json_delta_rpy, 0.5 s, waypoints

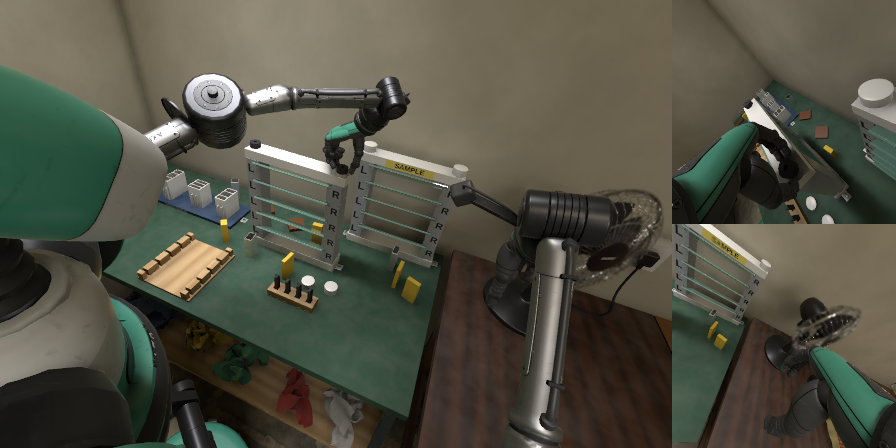R 599 -174 360, 1 -3 -100, 96 27 0, 66, tips 15 6 125, 23 87 126, 6 87 126, -10 40 66, -21 39 60. L 617 281 343, 1 -1 -100, 31 -95 1, 34, tips 15 -22 124, 24 -72 126, 7 -71 125, -10 -41 66, -21 -39 60. Base. Camera 159 -281 721, 50 61 -62, 82 -57 10

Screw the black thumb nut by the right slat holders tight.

{"right": {"position": {"x": -0.4, "y": 0.3, "z": 0.4}, "thumb": {"thumb_x": 0.0, "thumb_y": 0.1, "thumb_z": 0.0}, "index": {"index_x": 0.4, "index_y": 0.2, "index_z": 0.0}, "middle": {"middle_x": 0.5, "middle_y": 0.2, "middle_z": 0.0}, "ring": {"ring_x": -0.1, "ring_y": 0.1, "ring_z": -0.7}, "little": {"little_x": 0.2, "little_y": 0.0, "little_z": 0.1}}, "left": {"position": {"x": -0.9, "y": -0.8, "z": -0.7}, "rotation": {"roll": 0.0, "pitch": 0.3, "yaw": 5.6}, "grip": 0.35, "thumb": {"thumb_x": -0.4, "thumb_y": 0.4, "thumb_z": 0.1}, "index": {"index_x": 0.0, "index_y": 2.0, "index_z": 0.0}, "middle": {"middle_x": 0.0, "middle_y": 1.0, "middle_z": 0.0}, "ring": {"ring_x": 0.0, "ring_y": 0.0, "ring_z": 0.1}}}
